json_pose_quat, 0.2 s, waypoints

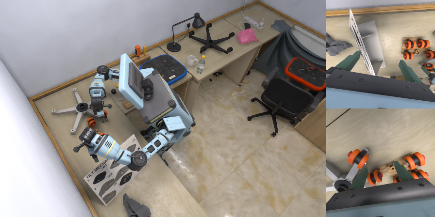R 473 -130 899, -1 0 -100, -4 100 0, 74. L 571 239 1081, 0 0 -100, 0 -100 0, 110. Base. Camera 483 898 2333, -28 -53 -80, -92 38 7
{"right": {"position": [0.473, -0.130, 0.899], "rotation": [0.007, 0.019, -1.000, 0.001], "gripper": 0.074}, "left": {"position": [0.571, 0.239, 1.081], "rotation": [0.001, 1.000, 0.000, 0.000], "gripper": 0.110}, "base": [0.000, 0.000, 0.000]}

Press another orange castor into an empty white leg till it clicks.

{"right": {"position": [0.481, -0.094, 0.898], "rotation": [0.002, -0.163, -0.987, 0.002]}, "left": {"position": [0.571, 0.239, 1.080]}}
